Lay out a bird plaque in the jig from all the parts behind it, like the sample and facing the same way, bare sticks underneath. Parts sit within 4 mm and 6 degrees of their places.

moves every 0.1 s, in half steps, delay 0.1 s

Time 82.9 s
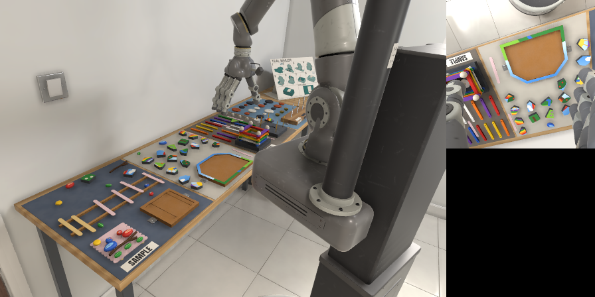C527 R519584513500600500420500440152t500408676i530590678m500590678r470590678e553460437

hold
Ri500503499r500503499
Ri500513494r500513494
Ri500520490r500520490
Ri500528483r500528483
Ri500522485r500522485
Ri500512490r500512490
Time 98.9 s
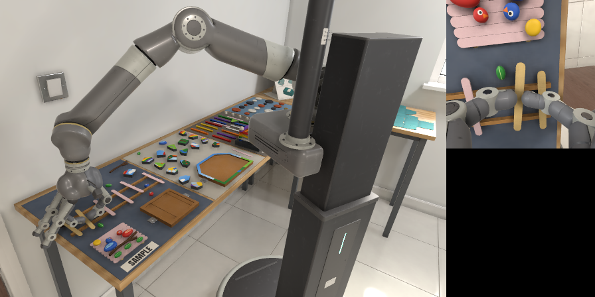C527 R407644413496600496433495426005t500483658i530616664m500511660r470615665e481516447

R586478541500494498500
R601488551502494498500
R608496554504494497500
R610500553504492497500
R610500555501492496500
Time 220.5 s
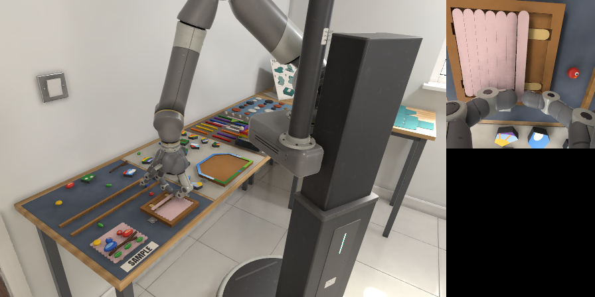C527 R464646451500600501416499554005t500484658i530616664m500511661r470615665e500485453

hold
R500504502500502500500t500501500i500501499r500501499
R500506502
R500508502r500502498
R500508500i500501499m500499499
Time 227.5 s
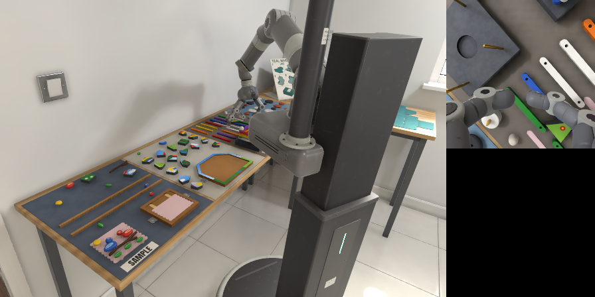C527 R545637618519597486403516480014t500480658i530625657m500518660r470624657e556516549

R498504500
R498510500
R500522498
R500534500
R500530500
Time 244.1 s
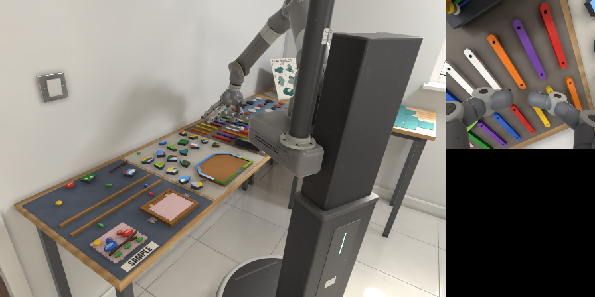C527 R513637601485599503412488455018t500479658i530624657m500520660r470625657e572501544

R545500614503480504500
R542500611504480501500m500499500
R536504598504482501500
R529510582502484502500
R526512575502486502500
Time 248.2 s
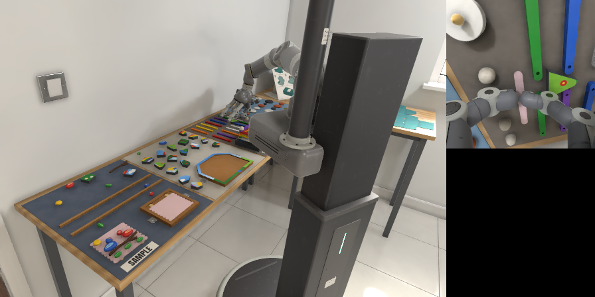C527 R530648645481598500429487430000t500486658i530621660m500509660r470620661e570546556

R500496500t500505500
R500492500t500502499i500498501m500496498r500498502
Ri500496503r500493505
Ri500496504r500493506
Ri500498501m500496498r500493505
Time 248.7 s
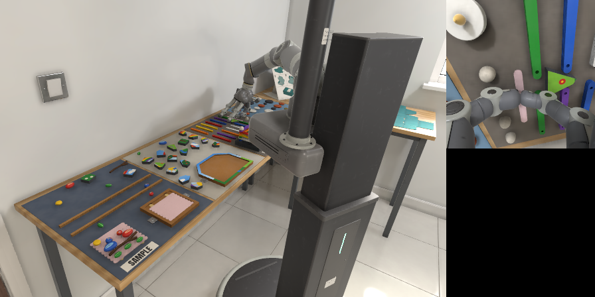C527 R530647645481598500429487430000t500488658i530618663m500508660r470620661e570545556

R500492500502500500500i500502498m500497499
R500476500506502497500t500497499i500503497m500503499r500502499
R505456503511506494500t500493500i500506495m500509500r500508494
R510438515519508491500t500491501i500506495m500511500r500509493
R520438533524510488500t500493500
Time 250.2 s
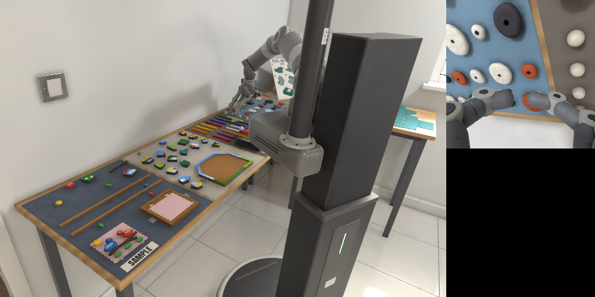C527 R544635669506591541421529446017t500479658i530624657m500519660r470625657e567531555

R500510498
R500518498
R500520498
R500518500
R500514498
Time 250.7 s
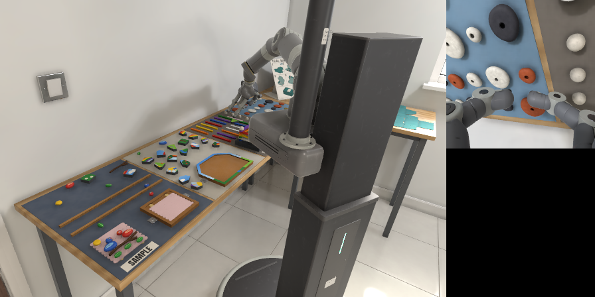C527 R544638669506591541421529446017t500479658i530624657m500519660r470625657e566533555

R500508500
R500508502
R503506504
R505504507
R508504509
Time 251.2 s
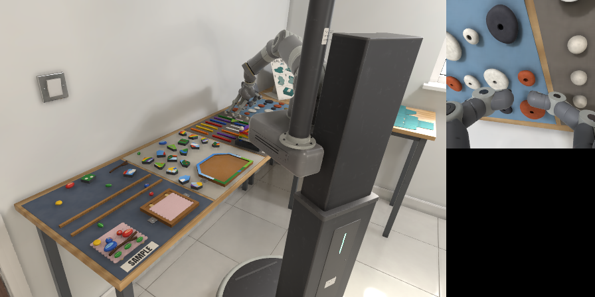C527 R545640669505591540421528446017t500479658i530627655m500519660r470625657e567535555

R508502511i500497503
R508500509i500496504
R503494506i500498502
R500486502i500501499
R498478500i500500499
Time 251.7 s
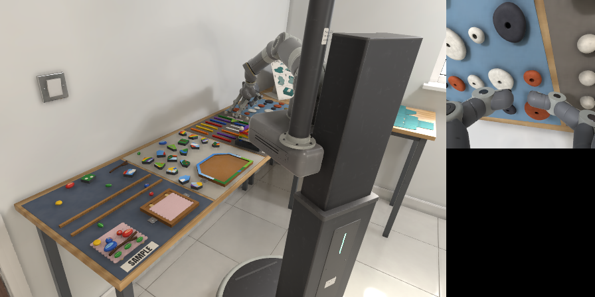C527 R546639671506591541421529446017t500479658i530624657m500519660r470625657e567537555

R500472500
R500482500i500501499
Ri500505496
Ri500505496
Ri500502498
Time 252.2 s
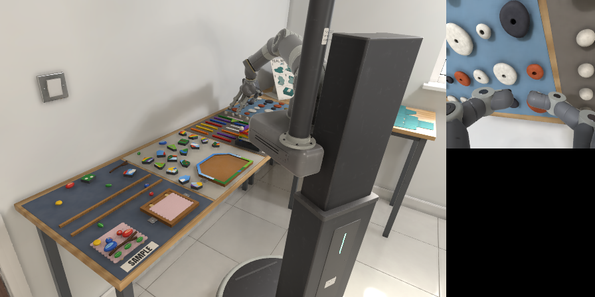C527 R546635671506591541421529446017t500479658i530624658m500519660r470625657e567534555

R500500498
R494506491i500501499
R490512485
R492512489
R497510496
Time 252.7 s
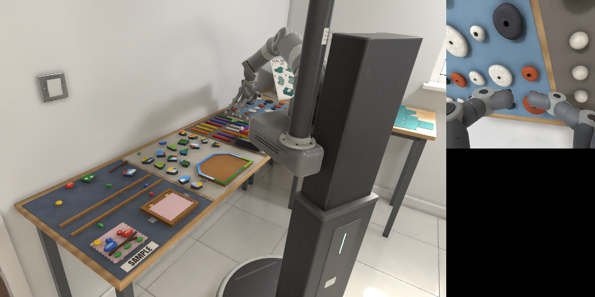C527 R545637670506591541421529446017t500479658i530623659m500519660r470625657e566533555

R500512500
R500516500
R500514500
R498512498i500498501
hold
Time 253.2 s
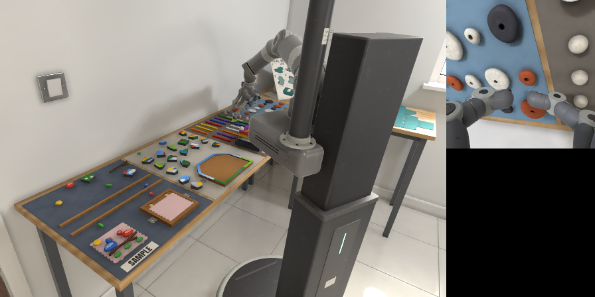C527 R545639669505591541421528446017t500479658i530624657m500519660r470625657e566535555

Ri500498502
R502508502i500497502
R505508505i500498501
R505510507i500500499
R508508511i500502498
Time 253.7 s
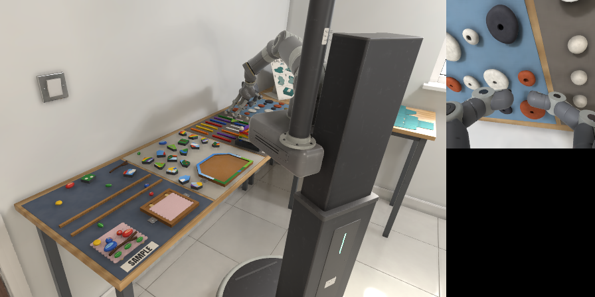C527 R545640669504592539420527446017t500479658i530625657m500519660r470625657e567536555

R508506513i500499500
R506502511i500498502
R503494506i500501500
R502486502i500502499
R500476502i500499502
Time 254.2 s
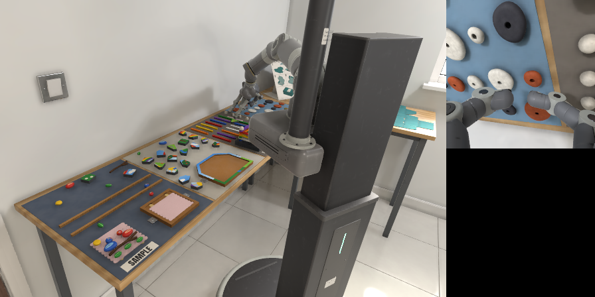C527 R546640671506591541421529446017t500479658i530627655m500519660r470625657e566538556

R500470500
R500480500
hold
hold
hold
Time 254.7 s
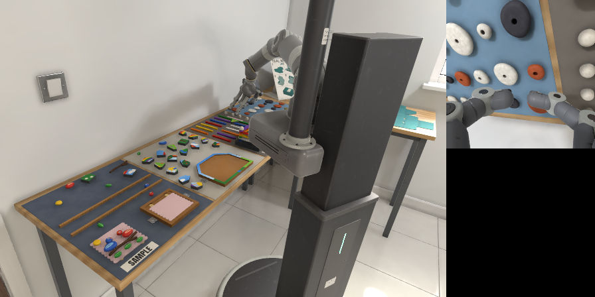C527 R546635672506591541421529446017t500479658i530625657m500519660r470625657e567535555

R494506491
R489514483
R490512487
R495508495
R500512500
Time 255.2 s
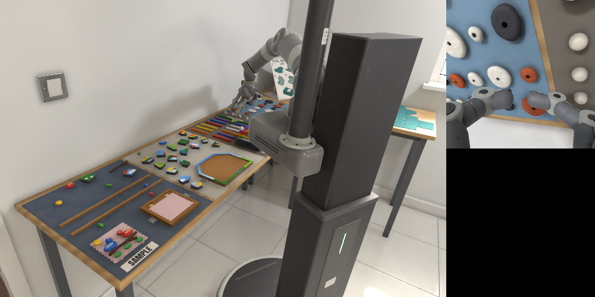C527 R545638669506591541421529446017t500479658i530625657m500519660r470625657e566533555

R500516500
R500514500
R500508500
hold
R500504498
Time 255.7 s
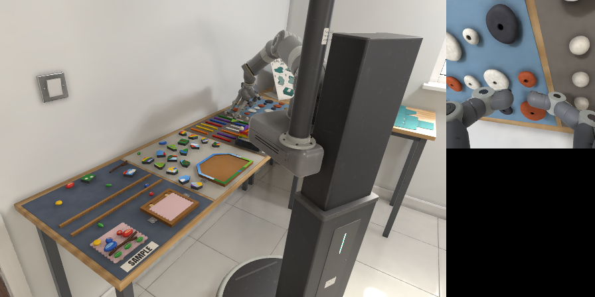C527 R545640669506591541421529446017t500479658i530625657m500519660r470625657e566536555

hold
hold
R500504500
R500506500
hold
R500504502
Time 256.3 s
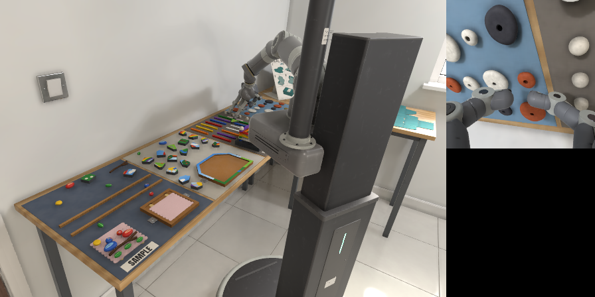C527 R545641669505591540420528446017t500479658i530625657m500519660r470625657e566536555

R503504504
R503504506
R505502507
R505502507
R506502509i500498502
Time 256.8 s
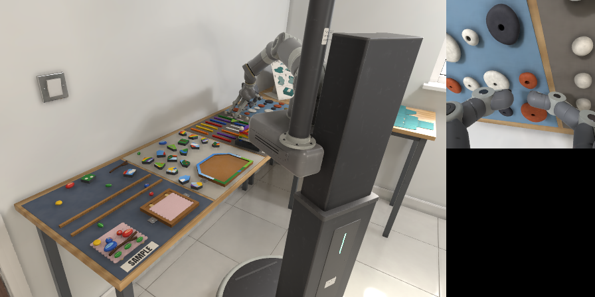C527 R545641670505591540421528446017t500479658i530627655m500519660r470625657e566538555

R506500509i500497503
Ri500496504
R502502502
Ri500497503
Ri500498501
hold
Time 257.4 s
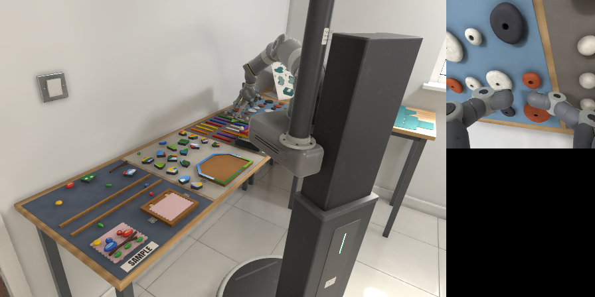C527 R546641671505591540421528446017t500479658i530627655m500519660r470625657e566539556

R503500504
R503498504i500497503
R503494504i500499501
R503486504i500500499
R500472502i500503497
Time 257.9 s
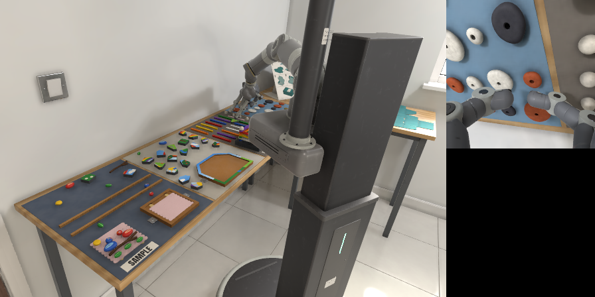C527 R546640672505591540421528446017t500479658i530622659m500519660r470625657e566539556

R497462494500498500500
R485468470491490506500i500503497
R471482444480484511500i500505496
R460492425472478515500e540476496
R456502416468472515500
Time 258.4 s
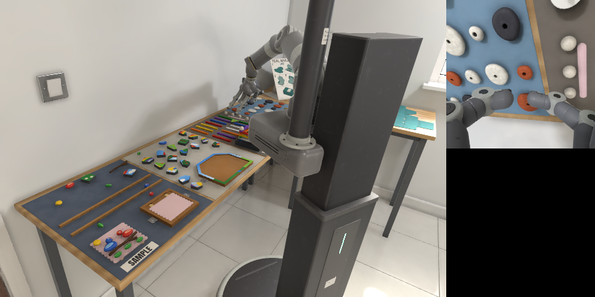C527 R543633665499594534423522439017t500479658i530621661m500519660r470625657e570530554

R461522423466472514500
R468540440467476511500i500502498
R476550463475480508500
R487544484483486505500
R497526494490492502500
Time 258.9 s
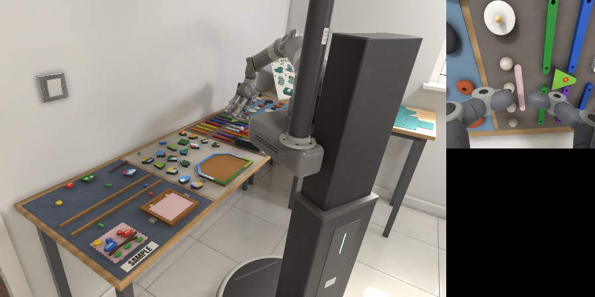C527 R534640647484599506439495421017t500479658i530623658m500519660r470625657e574537556

R500508498496498501500
hold
hold
R509510505503492504500
R513520508505486505500
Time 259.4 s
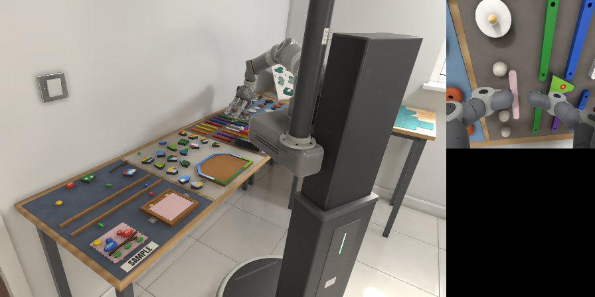C527 R533644646483599500442491419017t500479658i530623659m500519660r470625657e571543556

R511520506
R502514502
R498508500
hold
R500500500
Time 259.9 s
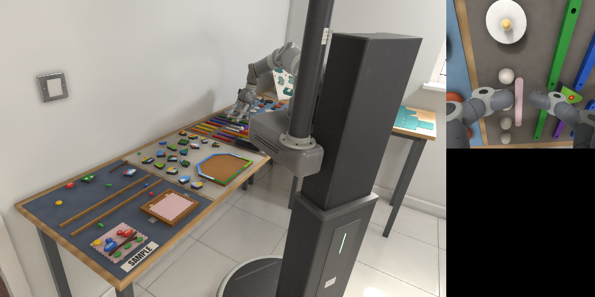C527 R535648647481598501447491416017t500479658i530623659m500519660r470625657e572547556

hold
R500500498
R500510498500500502500
R498518498
R498516500
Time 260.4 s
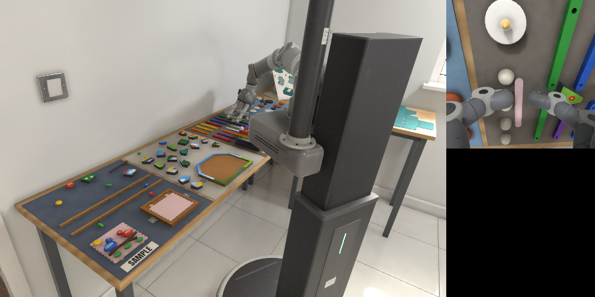C527 R535649647480598501447491416017t500479658i530623659m500519660r470625657e573547556

R498508502
R500506500
Rt500499501
R500504498t500503501i500502498m500495500
Rt500504501
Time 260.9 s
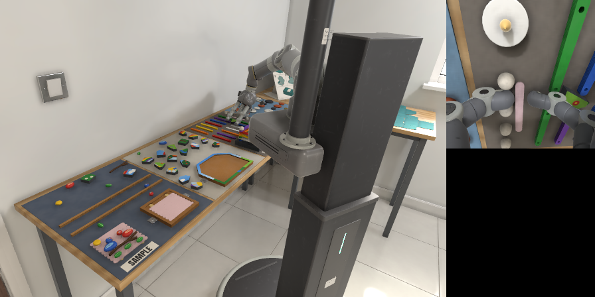C527 R535651647480598502447491416016t500480657i530623659m500519660r470625657e572549556

Rm500495500
Rt500503501m500495500
Rt500503501m500495500
Rt500503501m500495500
Rt500499500m500499499
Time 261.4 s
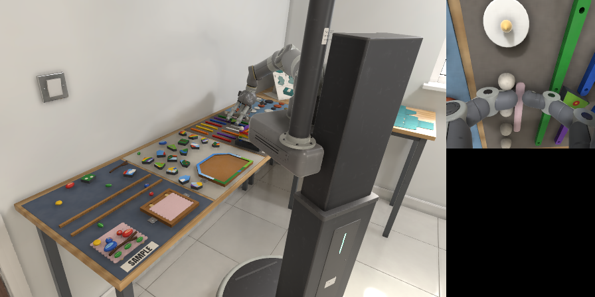C527 R535651648480598502447491416005t500484658i530622660m500512661r470625657e572549556

Ri500501499m500497498r500498502
Rt500499499i500499500r500497503
R498500498t500501500i500499501m500496498r500496504
R500496498
R500488498
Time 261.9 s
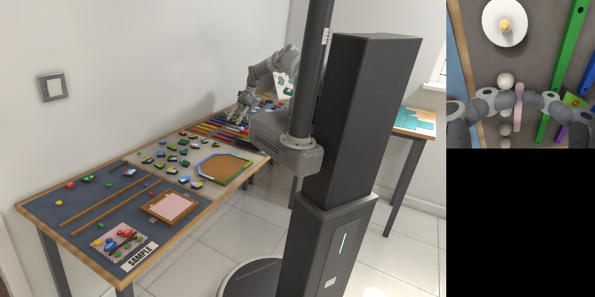C527 R535651647480598502447491416005t500483657i530618663m500511660r470622660e572549556

R500484500
R500488500i500499500m500498499r500500499
hold
R500500500
Ri500497502r500503497
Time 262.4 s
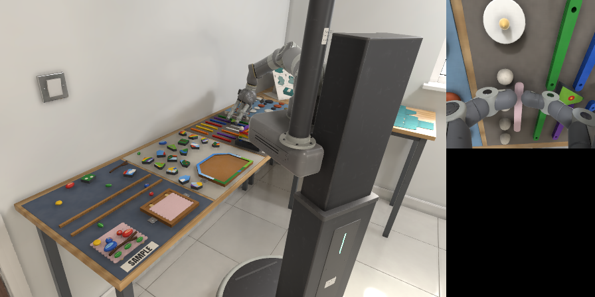C527 R535648647480598502447491416005t500483658i530618662m500511660r470615665e573547556

R500496498
R497478494500502500500
R494460485502508500500
R486460466502512500500
R479470445500512500500
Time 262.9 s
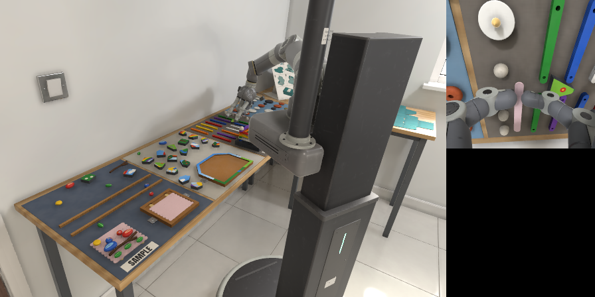C527 R534643645480598503444492418005t500483658i530616664m500511660r470614666e575540556

R473476433500514500500
R467484420500518500500
R463494407498520500500
R457500397498520500500e492426473
R454502388500522498500e479426469
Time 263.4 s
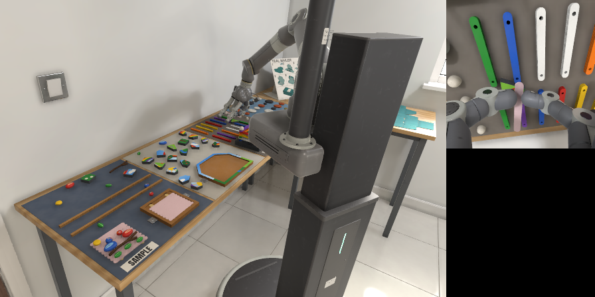C527 R525638623481598507431492428005t500483658i530616664m500511660r470614666e580516550

R451500382500524498500e464426465
R450500380498524500500e448430464
R451500382498524500500e433434460
R453500384498524498500e422440456
R451500386498524498500e415448451
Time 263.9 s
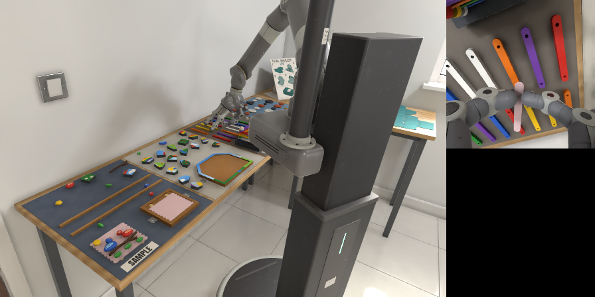C527 R511639591484598512416493446005t500483658i530616664m500511660r470614666e568495540

R454500390500524498500e410454446
R457500396500522498500
R458500401500520498500
R460500405500520498500e424476441
R458500403500520498500e431480438
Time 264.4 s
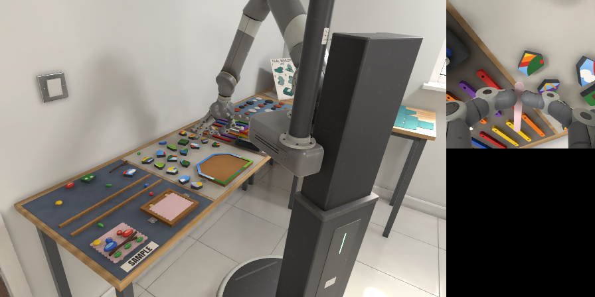C527 R499639561488598515406494465005t500483658i530616664m500511660r470614666e543483524

R457500397498522498500e428484431
R454500392500524498500e429486424
R454500392500522498500e435488423
R454500390500524498500e438492419
R457500394500522498500e444494418
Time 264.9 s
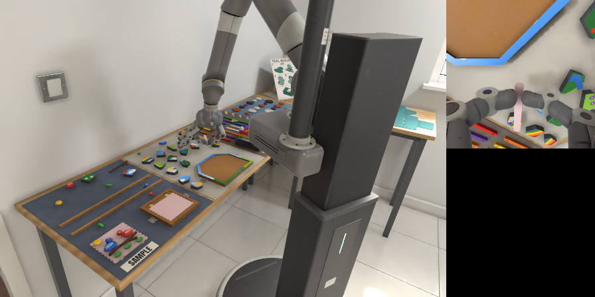C527 R487638532492598517401495486005t500483658i530616664m500511660r470614666e523478504

R457500396500522500500e453498420
R454500392500524500500
R451500386500524498500
R451500384500524498500
R451502384498524498500
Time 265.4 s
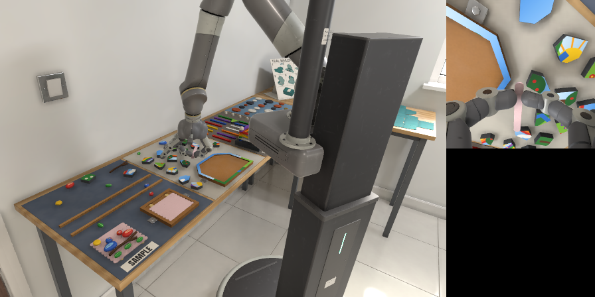C527 R474638502498598518400496509005t500483658i530616664m500511660r470614666e510478481

R451502384498524500500
R451500384500524500500
R451498384500524498500
R451500384498522498500
R451500386498522500500
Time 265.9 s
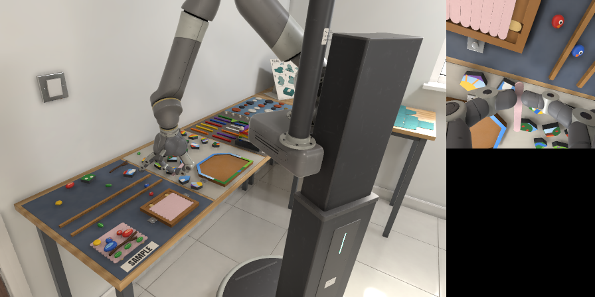C527 R462638472503598518405497530005t500483658i530616664m500511660r470614666e503481462

R454504388498524500500
R454510390498524500500
R461522407500520500500
R472534438500516500500
R484536466498512500500
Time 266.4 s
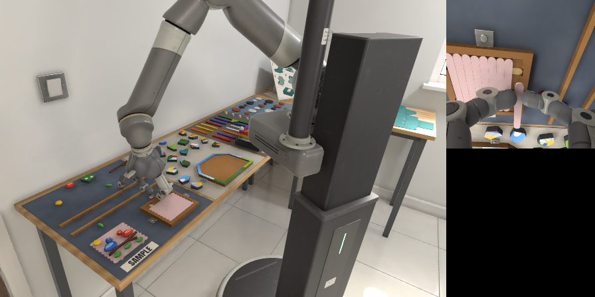C527 R449642440508598517414498552005t500483658i530616664m500511660r470614666e496490447

R494520489
hold
hold
hold
hold
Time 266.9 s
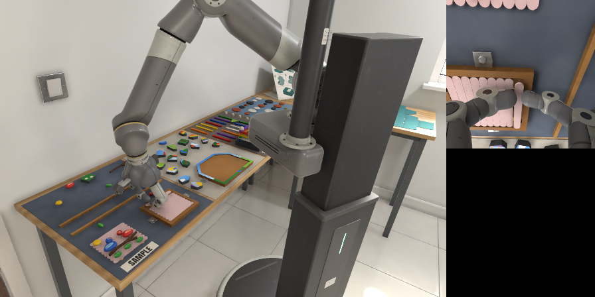C527 R448646437508598516417498555005t500483658i530616664m500511660r470614666e493495444

R500506500502500500500
R500510500
R500510500i500501500r500506495
R500506500m500499499r500505496
Rt500501500m500499500r500502499
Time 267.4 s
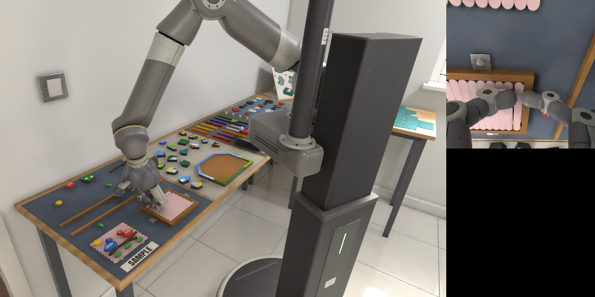C527 R448648437508598516417498555005t500483658i530617664m500511660r470614666e492496444

Rt500499500i500499500m500501500r500499500
R500502500t500498500m500502500
Rt500496500m500504500r500499501
Rt500495500m500505501r500498502
Rm500505501
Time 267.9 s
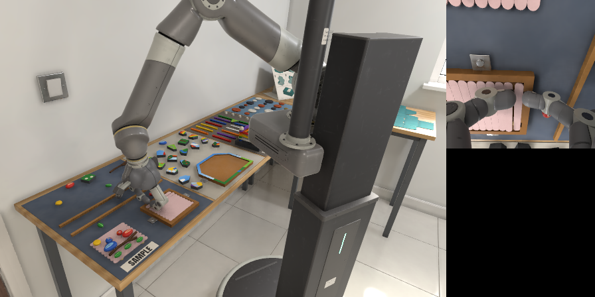C527 R448648437508598516417498555008t500481658i530616664m500513660r470614666e492496443

Rt500496500m500504501r500499500
Rm500504501r500501499
Rr500502498
R501500504t500498501
R502498514497500505500t500500501m500503502
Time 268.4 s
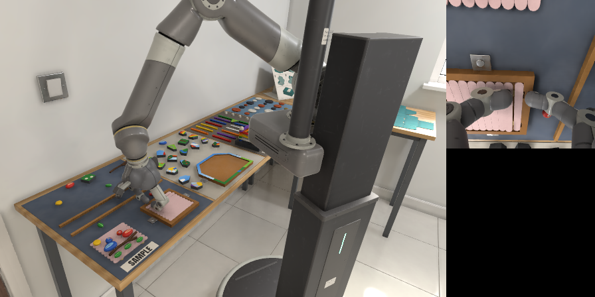C527 R448648437508598516417498555016t500477657i530616664m500516660r470609670e492496443

R504494526491500509500
R508494547484500517500t500501500
R508500560481500521500t500503500i500502499m500501500r500509494
R507504541486500514500i500505496m500500499r500511492
R504506512i500506495m500499499r500508494
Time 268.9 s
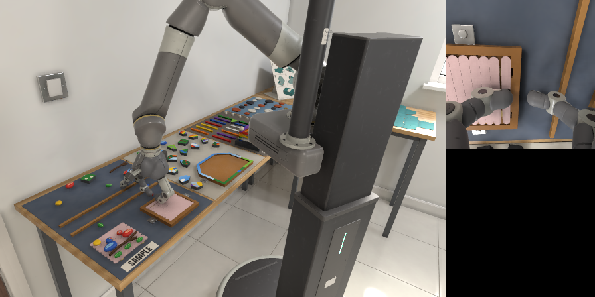C527 R449648448495600505417493555017t500478658i530618663m500519661r470610669e495491454

R501506496i500505496r500511491
R503504495t500501500r500507494
R506502497t500500501r500506495
R507502495
R509502494
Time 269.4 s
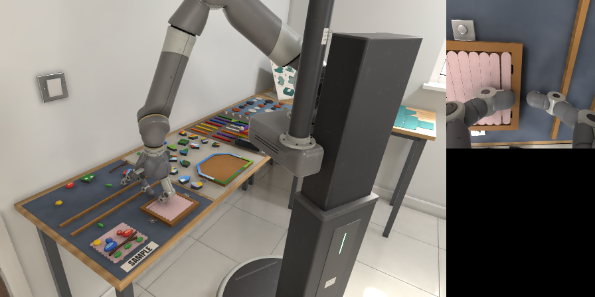C527 R450648447495600504417493555013t500481657i530623658m500518660r470623659e495490456

R508502497
R504498497t500498502
R502492498
R502484498
R502482500t500499500i500501499
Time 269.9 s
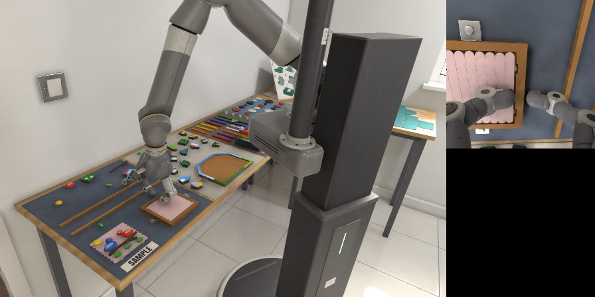C527 R451647447495600504417493556014t500480658i530623658m500518660r470624658e496489455

R500488502t500500499r500501499
hold
hold
hold
R492484503500508500500r500502498
R477470508500518500500t500499500m500501500
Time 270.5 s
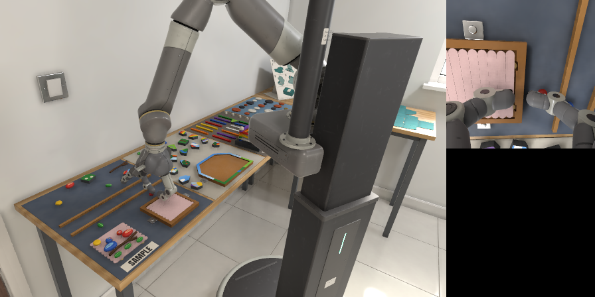C527 R451645447495600504417493555015t500480658i530624657m500518660r470623659e497487456

R452470518500528500500
R428478530498536500500r500503497
R411488539498542498500
R403496540500546498500
R399500541500546500500e461554512
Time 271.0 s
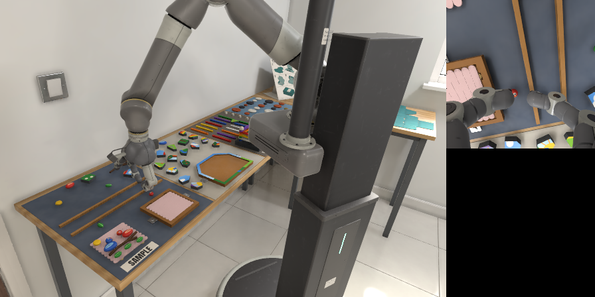C527 R435638453497600505437494577016t500479658i530624657m500519661r470623659e496490459

R399502541500546502500e461558512
R405506540500544502500
R414510534500540502500
R437518524500532502500
R462522514500522502500
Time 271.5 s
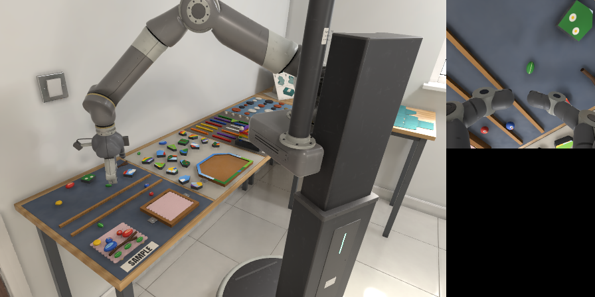C527 R409640464500600505475495597016t500479658i530624657m500519661r470622659e485507461

R483516507
R496504501500502502500
hold
hold
R500518500500502502500
